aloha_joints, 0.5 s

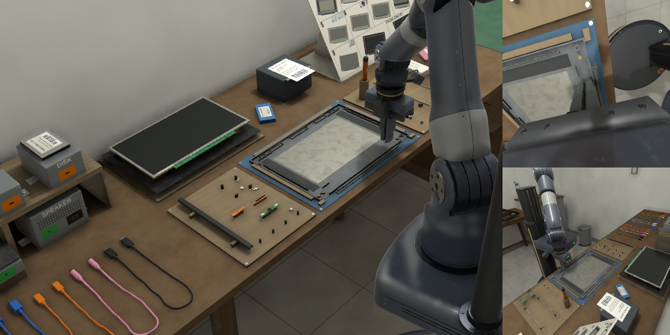R joints 41 32 102 1 46 54, 355 -255 841, 0 1 -100, -99 11 0, 3. Torso joints 440. Camera -263 1010 1816, 51 -61 -60, -80 -60 -7
[0.719, 0.561, 1.776, 0.014, 0.806, 0.950, 0.03, 0.440]

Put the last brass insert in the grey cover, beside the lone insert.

[0.827, 0.650, 1.661, -0.003, 0.830, 0.898, 0.04, 0.440]
